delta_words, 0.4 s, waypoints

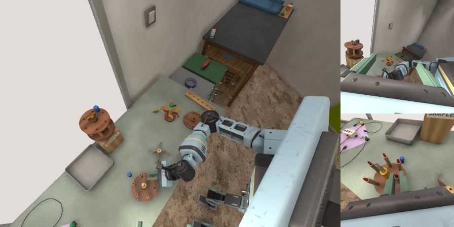R -58 833 124, -76 65 -2, -5 -2 100, 13. L 9 460 -49, 6 12 99, 99 -10 -5, 110. Base. Camera 1757, 4 86 51, 100 -5 0

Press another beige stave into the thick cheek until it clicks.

R right 1 down 21 close 13
